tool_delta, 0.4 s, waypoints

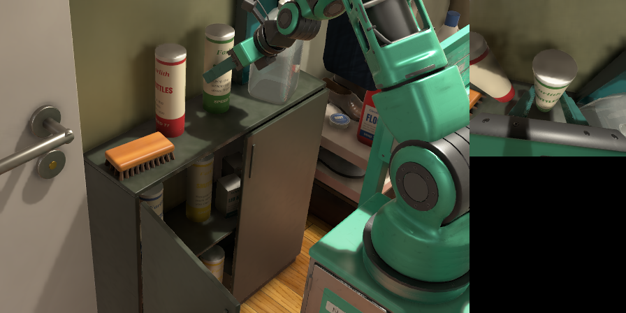R 16 781 1326, -54 71 44, 63 0 78, 61. Camera 1195, 4 61 79, 100 -7 0

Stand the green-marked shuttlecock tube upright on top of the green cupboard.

R500500500500500499519
